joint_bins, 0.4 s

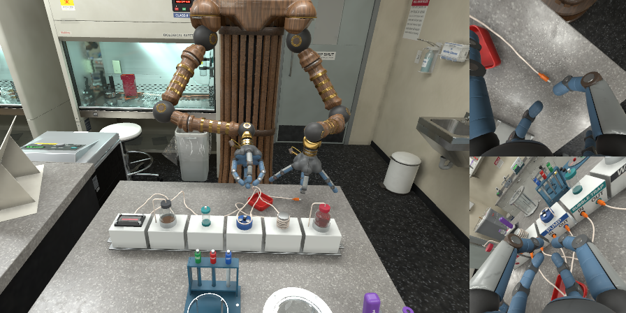R joints 41 48 -119 113 -23 -81 -92, 665 -6 164, 89 4 -45, -45 -6 -89, 30, tips 0 -24 179, 24 0 178, 0 25 179, -25 0 179. L joints 70 38 -95 108 40 -99 25, 567 248 75, 0 -5 -100, -98 18 -1, 35, tips 0 27 163, 146 0 157, 0 -27 163, -146 0 158. Torso joints 491. Base. Camera 1659 -47 812, -88 -2 -47, -3 100 2

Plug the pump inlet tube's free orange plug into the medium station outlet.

147 116 124 151 117 120 155 40 128 128 128 128 128 128 128 128 128 128 128 128 126 123 117 112 116 142 121 46 128 128 128 128 128 128 128 128 128 128 128 128 128 128 128 128
